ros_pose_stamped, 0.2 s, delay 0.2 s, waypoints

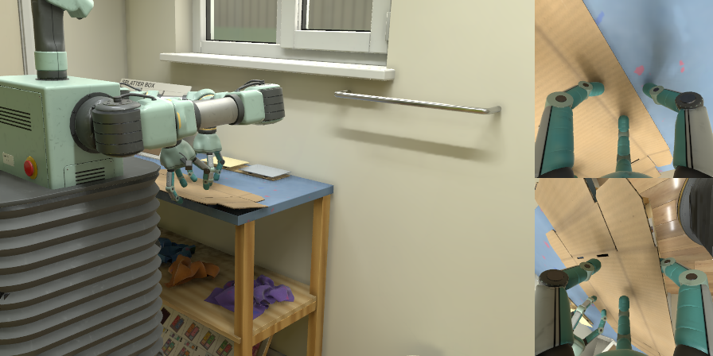R 390 -23 50, 39 -1 -92, -58 77 -25, 76, tips 0 -45 147, 41 24 146, -38 23 147. L 580 113 17, 0 0 -100, 100 -1 0, 62, tips 0 39 147, 35 -20 146, -33 -19 146. Base. Camera -593 -1152 483, 73 63 -26, 66 -75 2
right_pose: {position: {x: 0.3901, y: -0.0227, z: 0.0503}, orientation: {x: -0.330, y: 0.922, z: -0.071, w: 0.188}}
right_gripper: {position: 0.0756}
right_thumb: {thumb_x: 0.0000, thumb_y: -0.0450, thumb_z: 0.1466}
right_index: {index_x: 0.0411, index_y: 0.0243, index_z: 0.1465}
right_middle: {middle_x: -0.0385, middle_y: 0.0226, middle_z: 0.1469}
left_pose: {position: {x: 0.5798, y: 0.1126, z: 0.0170}, orientation: {x: -0.712, y: -0.702, z: 0.000, w: 0.002}}
left_gripper: {position: 0.0621}
left_thumb: {thumb_x: 0.0000, thumb_y: 0.0390, thumb_z: 0.1466}
left_index: {index_x: 0.0349, index_y: -0.0197, index_z: 0.1459}
left_middle: {middle_x: -0.0329, middle_y: -0.0194, middle_z: 0.1457}
base: {forward: 0.0000, left: 0.0000, turn_left: 0.000}

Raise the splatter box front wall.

right_pose: {position: {x: 0.4369, y: -0.0230, z: 0.1544}, orientation: {x: -0.326, y: 0.924, z: -0.072, w: 0.187}}
right_gripper: {position: 0.0742}
right_thumb: {thumb_x: 0.0000, thumb_y: -0.0446, thumb_z: 0.1468}
right_index: {index_x: 0.0378, index_y: 0.0210, index_z: 0.1465}
right_middle: {middle_x: -0.0388, middle_y: 0.0228, middle_z: 0.1470}
left_pose: {position: {x: 0.5793, y: 0.1135, z: 0.0102}, orientation: {x: -0.712, y: -0.702, z: -0.001, w: 0.001}}
left_gripper: {position: 0.0624}
left_thumb: {thumb_x: 0.0000, thumb_y: 0.0393, thumb_z: 0.1463}
left_index: {index_x: 0.0328, index_y: -0.0196, index_z: 0.1479}
left_middle: {middle_x: -0.0349, middle_y: -0.0195, middle_z: 0.1476}
base: {forward: 0.0000, left: -0.0009, turn_left: 0.000}
